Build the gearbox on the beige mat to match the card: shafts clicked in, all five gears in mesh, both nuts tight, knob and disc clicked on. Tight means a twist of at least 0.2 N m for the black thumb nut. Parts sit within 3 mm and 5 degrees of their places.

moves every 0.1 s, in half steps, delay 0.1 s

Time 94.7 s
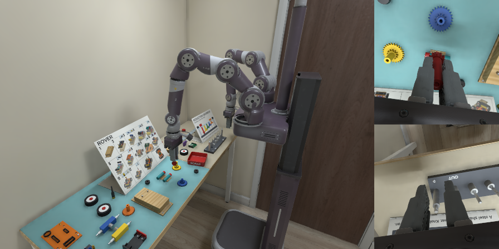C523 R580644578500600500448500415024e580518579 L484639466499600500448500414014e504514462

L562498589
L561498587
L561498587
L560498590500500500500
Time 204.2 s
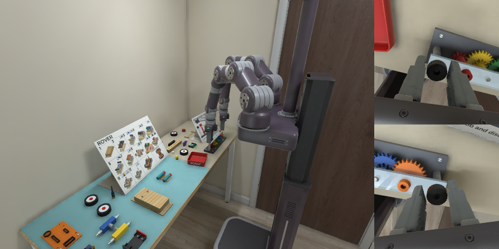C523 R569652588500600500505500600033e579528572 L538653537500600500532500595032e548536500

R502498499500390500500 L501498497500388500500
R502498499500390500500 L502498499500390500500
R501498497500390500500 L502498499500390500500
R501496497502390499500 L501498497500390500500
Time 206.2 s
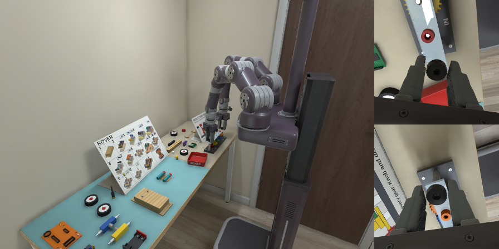C523 R569652588501600501583500444033e578527573 L538653537500600500564501424032e548536500

R501498497500390500500 L502498499500390500500
R501498497500398500500 L501498497500398500500
R501498497500438500500 L501498497500438500500
R502498496500478500500 L501498497500478500500
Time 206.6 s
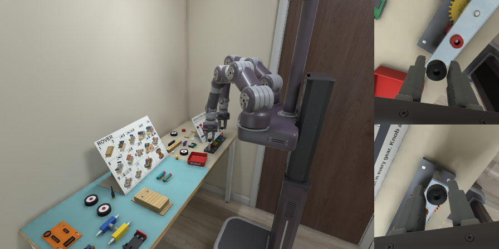C523 R569652588500600500598500522033e578527574 L538653537500600500600500495032e549536500

hold
R501498497500500500467 L501498497501500502467
hold
hold
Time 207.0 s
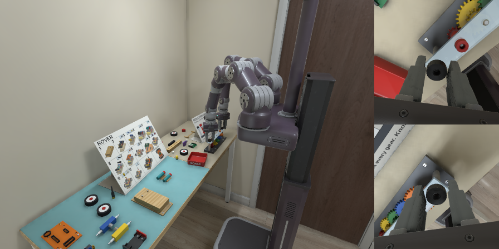C523 R569652588500600500595500532025e578527574 L538653537500600500600500505025e549536500

hold
hold
hold
R501498497501546502500 L501500497500548500500
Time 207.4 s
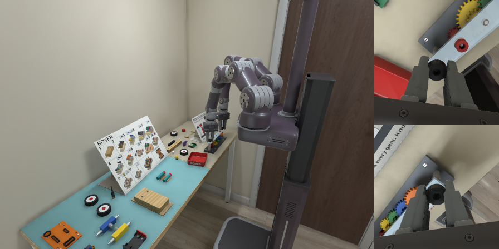C523 R569652588500600500595500532024e578527574 L538653537500600500600500505024e549536500

R501498497503594501500 L501500497500594500500
R501498497500608500500 L501500497500608500500
R501498497500610500500 L501500497500610500500
R501498497500610500500 L501500497500610500500
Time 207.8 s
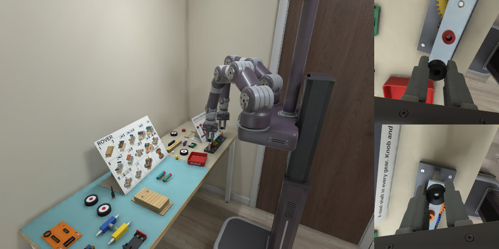C523 R569652588500600501597500477024e578527574 L538653537499600500588501452024e549536500

R501498497500612500500 L501500497500612500500
R501498497501610502500 L501500497500610500500
R501498497501610502500 L501500497500610500500
R501498497501610502500 L501500497500610500500
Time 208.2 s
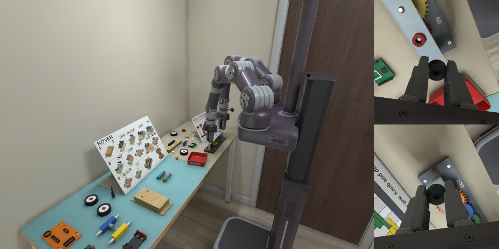C523 R569652588500600500549500413024e578527574 L538653537500600501523501403024e549536500

R501498497501610502500 L501500497500610500500
R502498496501612502500 L501500497500612500500
R502498496501612502500 L501500497500612500500
R502498496500610500500 L501500497500610500500
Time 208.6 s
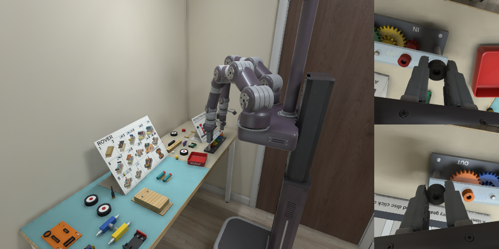C523 R569652588500600500468500405024e578527574 L538653537500600501443501418024e548536500

R502498496500610500500 L501500497500608500500
R502498496500610500500 L501500497500610500500
R502498496500606500500 L501500497500606500500
R502498496500580500500 L501500497500580500500
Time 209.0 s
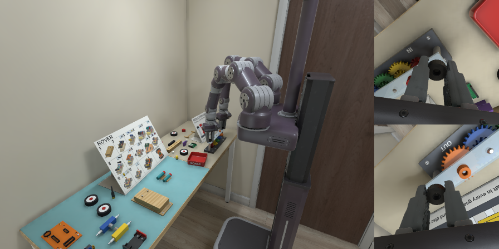C523 R569652588500600500408500460024e578527574 L538653537500600501401500486024e548536500

R502498496500552500500 L501500497500552500500
R502498496500538500500 L501500497500540500500
R502498496500536500500 L501500497500536500500
R502498496500536500500 L501500497500536500500
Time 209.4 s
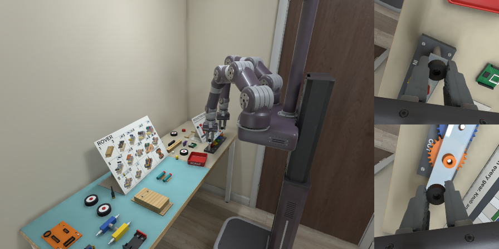C523 R569652588500600500400500506024e578527574 L538653537500600501406500533024e548536500

R502498496500536500500 L501500497500536500500
R501498497500536500500 L501500497500536500500
R501498497500536500500 L501500497500536500500
R501498497500536500500 L501500497500536500500
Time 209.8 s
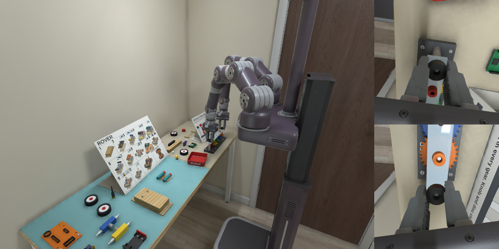C523 R569652588500600500406500533024e578527573 L538653537500600500418500558024e548536500

R501498497500536500500 L501500497500536500500
R501498497501536502500 L501500497500536500500
R501498497501536502500 L501500497500534500500
R501498497500536500500 L501500497500536500500
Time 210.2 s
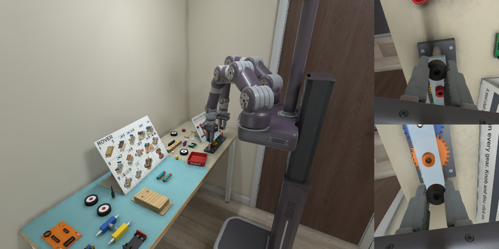C523 R569652588500600500418500557024e578527573 L538653537500600500437500578024e548536500

R501498497500536500500 L501500497500536500500
R501498497501536502500 L501500497500536500500
R501498497503536501500 L501500497500536500500
R501498497502536499500 L501500497500536500500
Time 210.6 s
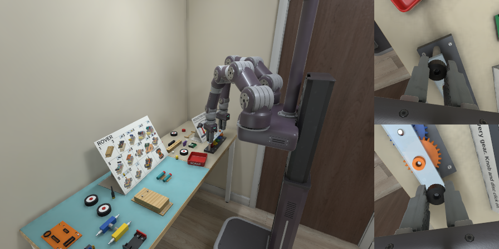C523 R569652588500600500437500578024e578527573 L538653537500600500461500592024e548536500

R501498497500536500500 L501500497500536500500
R501498497501536502500 L501500497500538500500
R501498497501536502500 L501500497500538500500
R501498497501538502500 L501500497500536500500
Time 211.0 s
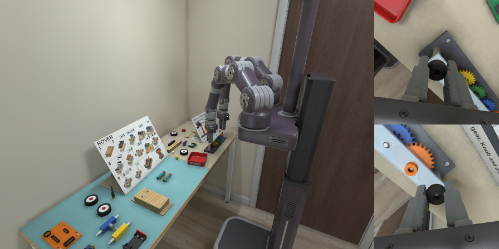C523 R570652588500600500463500593024e578528573 L538653537500600500491500600024e548537500

R501498497501538502500 L501500497500536500500
R501498497501536502500 L501500497500536500500
R501498497500540500500 L501500497501542502500
R501498497500566500500 L501500497501566502500
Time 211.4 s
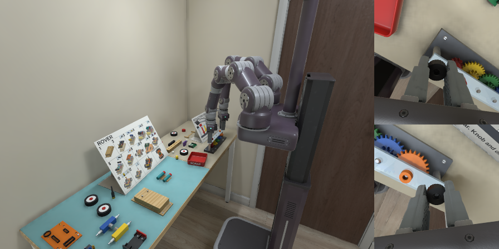C523 R569652588500600500487500599024e579528573 L538653537500600500515500599024e548537500

R501498497501596502500 L501500497500594500500
R501498497503608501500 L501500497500608500500
R501498497502602499500 L501500497500604500500
R501498497500562500500 L501500497500564500500
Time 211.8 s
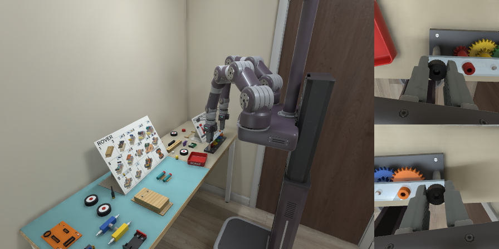C523 R569652588500600500550500587024e579528573 L538653537500600500572500570024e549537500

R501498497500522500500
hold
L501500497500500500500
R501498497500492500515 L501500497500492500515
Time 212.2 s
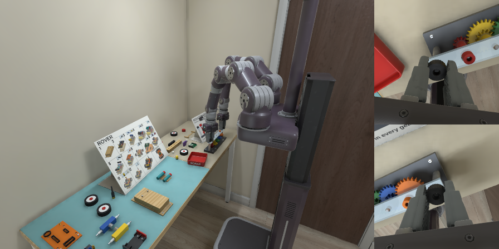C523 R569652588500600500572500570024e579528573 L538653537500600500588500547024e549537500

R501498497500454500509 L501500497500454500509
R501498497500412500500 L501498497502412499500
R501498497500394500500 L501496497502394499500
R501498497500390500500 L501498497500390500500
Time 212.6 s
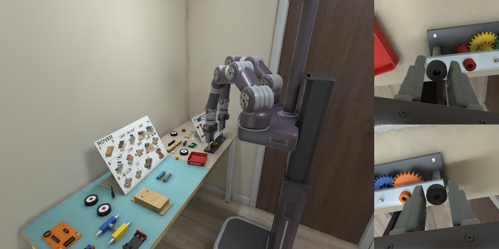C523 R569652588500600500544499590033e579528573 L538653537500600501568500574033e548537500

R501498497500390500500 L501498497500390500500
R501498497500390500500 L502498499500390500500
R501498497500390500500 L502498499500390500500
R501498497500390500500 L501498497500390500500
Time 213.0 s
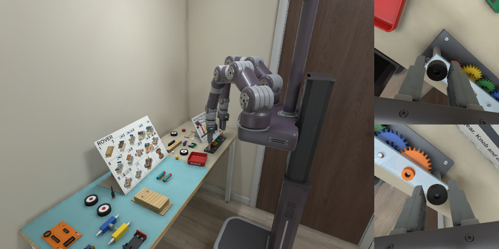C523 R569652588500600501464499593033e579528573 L538653537500600501491499600033e548536500

R502498499500390500500 L501498497500390500500
R501498497501390497500 L501498497500390500500
R501498497501392497500 L501498497500390500500
R501496497500390500500 L501498497500390500500
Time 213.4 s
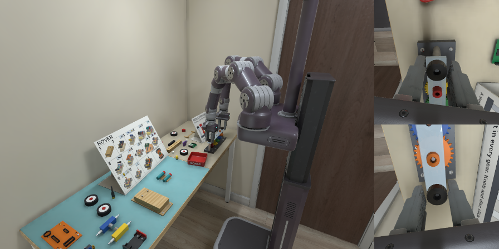C523 R570653588500600501407500536033e578528573 L538653537500600501420499560033e549536500

R501498497500388500500 L501498497500390500500
R501498497499392498500 L501498497500392500500
R499498498499390498500 L501498497500390500500
R501498497500390500500 L501498497500390500500
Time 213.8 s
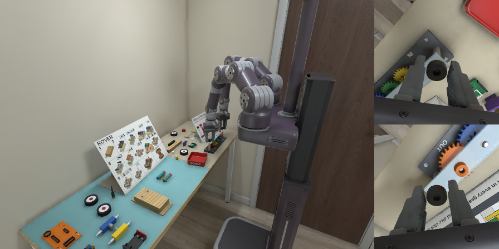C523 R569652588500600501411501455033e578527574 L538653537499600500402500482033e549536500

R501498497500390500500 L501500497502390499500
R502498499500390500500 L501498497502390499500
R502498499500390500500 L501498497500390500500
R501498497502390499500 L501498497500390500500
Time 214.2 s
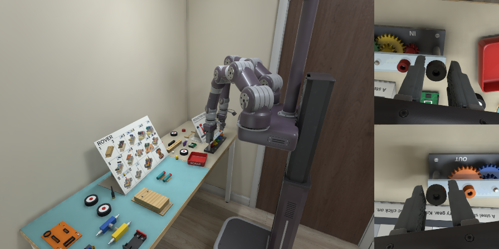C523 R569652588500600500483500401033e578527575 L538653537500600500456500410033e548537500

R501498497502390499500 L501498497500390500500
R501498497500390500500 L501498497500390500500
R501498497500390500500 L502498499501390502500
R501498497500388500500 L502498499501388502500
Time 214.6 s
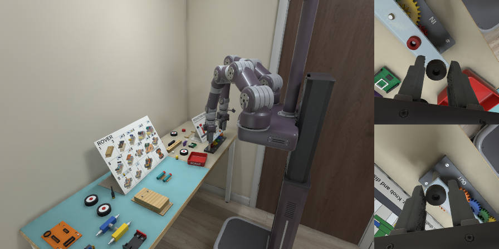C523 R569652588500600501553500415033e577527575 L538653536500600500527500404033e548537500

R501496497500390500500 L501498497502390499500
R501496497500392500500 L501498497502390499500
R501498497500390500500 L501498497500390500500
R501498497500396500500 L501498497500396500500
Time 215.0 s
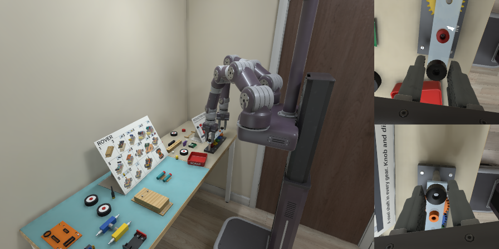C523 R569652588500600501598500482033e577527575 L538653537500600501590500456033e548536500

R502498499500436500500 L501498497500436500500
hold
hold
R501498497500500500467 L501500497501500502467
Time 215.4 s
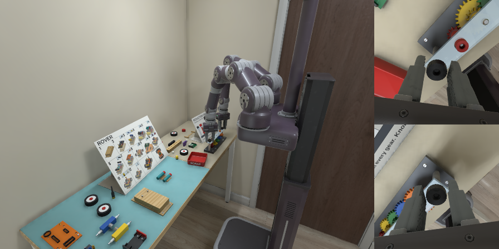C523 R570652588500600500595500532033e577527576 L538653537500600500600500504033e548536500

hold
hold
L501498497500502500500
hold
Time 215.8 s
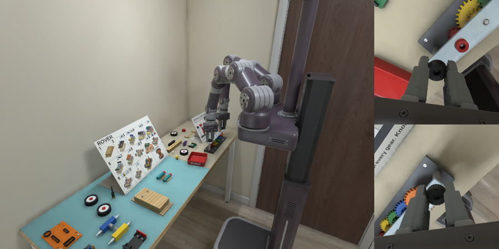C523 R569652588500600500595500532024e577527576 L538653537500600501600500504024e549537500

hold
R501498497500546500500 L501498497500542500500
R501498497500590500500 L501498497500582500500
R501498497501606502500 L501498497500598500500
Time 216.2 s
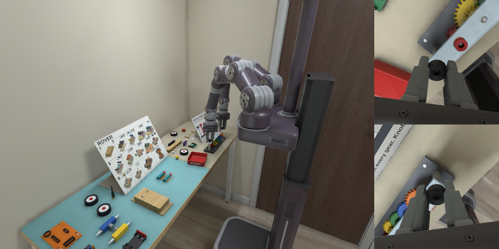C523 R569652588500600500598500519024e577527576 L538653537500600501600500491024e548537500

R501498497501606502500 L501498497500600500500
R501498497500608500500 L501498497500600500500
R501498497500606500500 L501498497500598500500
R501498497500606500500 L501498497500598500500
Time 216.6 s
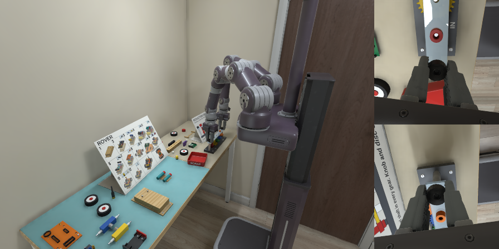C523 R569652588500600500576500435024e577527576 L538653537500600500560500420024e548537500

R501498497500608500500 L501498497500600500500
R501498497503606501500 L501498497500600500500
R501498497503606501500 L501498497500598500500
R501498497500606500500 L501498497500598500500
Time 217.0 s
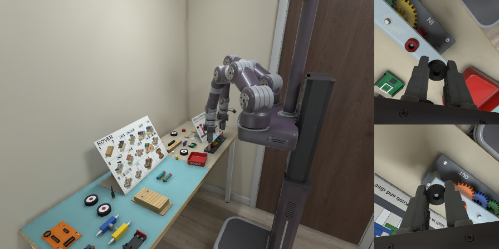C523 R569653588500600500515500401024e577527576 L538653537500600500499500400024e548537500

R501498497500606500500 L501498497500598500500
R501498497503606501500 L502498496500600500500
R501498497503608501500 L502498496500600500500
R501498497500606500500 L502498496500600500500
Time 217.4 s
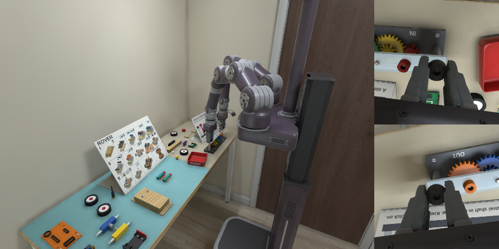C523 R569653588500600500439500420024e577527575 L538654537500600500431500427024e548537500

R501498497500604500500 L502498496500598500500
R501498497500606500500 L501498497500598500500
R501498497501608502500 L501498497500600500500
R501498497503606501500 L501498497500598500500
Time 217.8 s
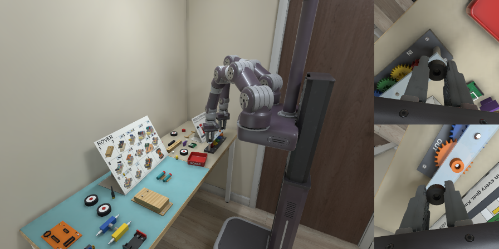C523 R569653588500600500400500498024e577527575 L538654537500600500400500503024e549537500

R501498497502604499500 L501498497500596500500
R501498497500578500500 L501498497500572500500
R501498497500548500500 L501498497500546500500
R501498497500538500500 L501498497500536500500
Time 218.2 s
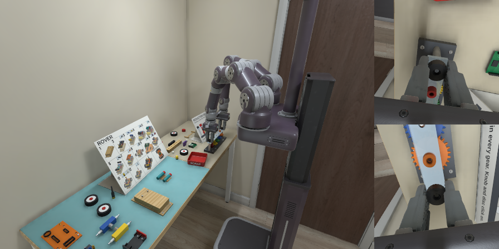C523 R569653588500600500417500556024e577527575 L538654537500600500417500556024e549537500

R501498497500536500500 L501498497500532500500
R501498497500534500500 L501498497500532500500
R501498497500532500500 L501498497500530500500
R501498497500520500500 L501498497500518500500
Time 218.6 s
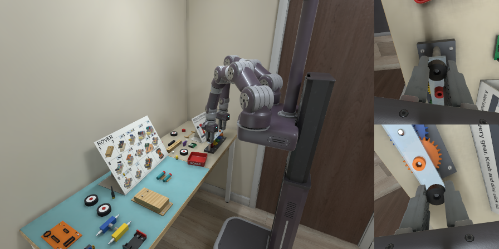C523 R569653588500600500436500577024e577527575 L538654537500600500435499576024e549537500

hold
L501498497500502500500
hold
hold
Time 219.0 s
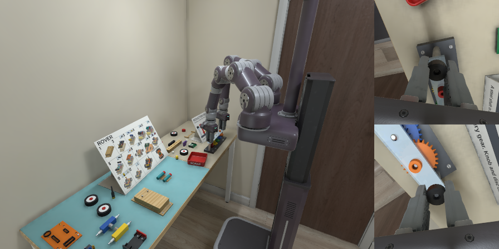C523 R569653588500600500443500582024e577527575 L538654537500600500441499581024e549537500

R501498497500514500500
R501498497501528502500
R501498497503534501500
R501498497502534499500
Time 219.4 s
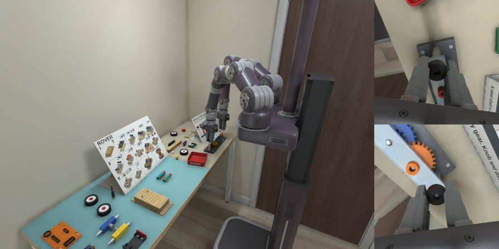C523 R569653588500600500455500589024e577527575 L538654537500600500441499581024e549537500

R501498497500536500500
R501498497501534502500
R501498497501526502500
R501498497500516500500
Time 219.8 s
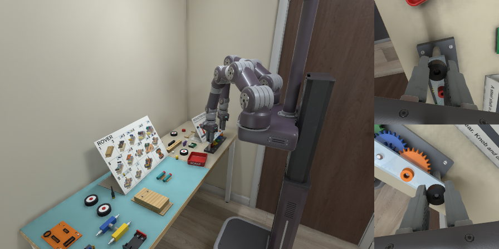C523 R569653588500600500478500598024e577527575 L538654537500600500441499581024e549537500

R501498497500512500500
R501498497500512500500
R501498497500514500500
R501498497500496500500
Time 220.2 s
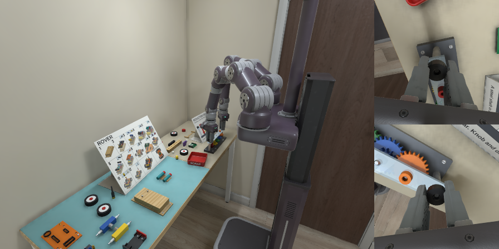C523 R569653588500600500488500599024e577527575 L538654537500600500441499581024e549537500

hold
hold
hold
hold
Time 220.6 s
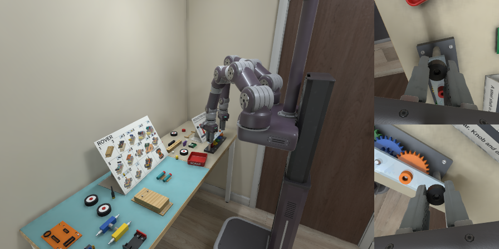C523 R569653588500600500485500599024e577527575 L538654537500600500441500581024e549537500

L501498497500514500500
L501498497500530500500
L501498497500536500500
L501498497500536500500
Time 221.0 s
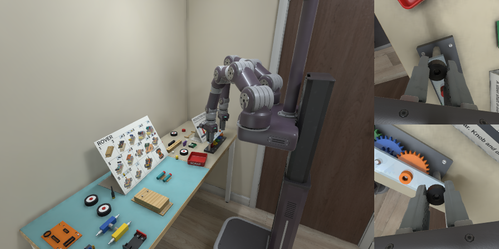C523 R569653588500600500484500599024e577527575 L538654537500600500453499588024e549537500

L501498497500526500500
L501498497500500500500
hold
hold
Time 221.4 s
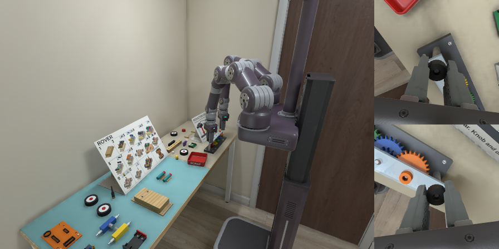C523 R569653588500600500484500599024e577527575 L538654537500600500463500593024e549537500

hold
hold
R501498497500502500500 L501498497500500500500
R501498497500512500500 L501498497500510500500
R501498497500522500500 L501498497500520500500
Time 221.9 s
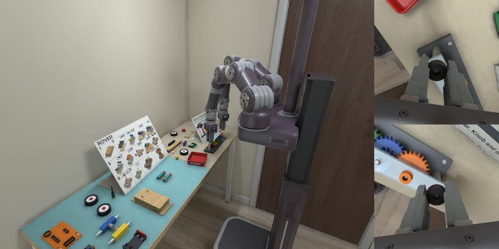C523 R569653588500600500485500599024e577527575 L538654537500600500463500593024e549537500

R501498497500526500500 L501498497500526500500
R501498497500528500500 L501498497500528500500
R501498497500528500500 L501498497500530500500
R501498497500526500500 L501498497500528500500
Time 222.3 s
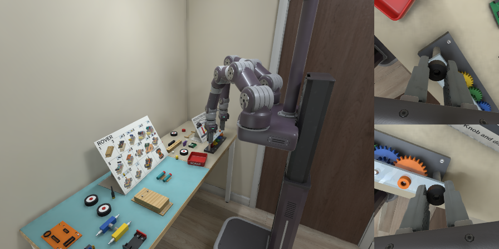C523 R569653588500600500504500600024e577527575 L538654537500600500479500598024e549537500

R501498497500518500500 L501498497500518500500
hold
hold
R501498497500496500514 L501498497500496500515
